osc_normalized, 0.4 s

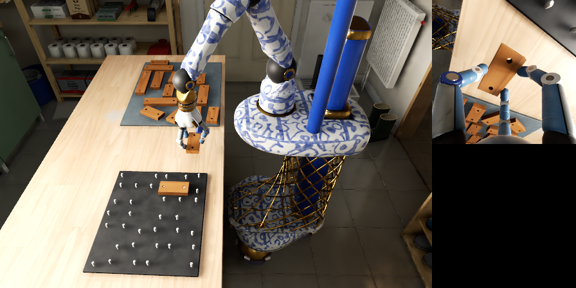R 395 204 67, 0 -1 -100, 100 -2 0, 55, tips 0 -40 147, 28 18 146, -28 18 146. Base. Camera 273 1036 822, 3 -73 -68, -100 -2 -1

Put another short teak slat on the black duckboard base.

[0.067, 0.593, -0.004, 0.000, 0.000, 0.000, 0.41, 0.000, -0.008, 0.001, 0.014, 0.012, 0.003, -0.016, 0.011, 0.002, 0.000, 0.000, 0.000]
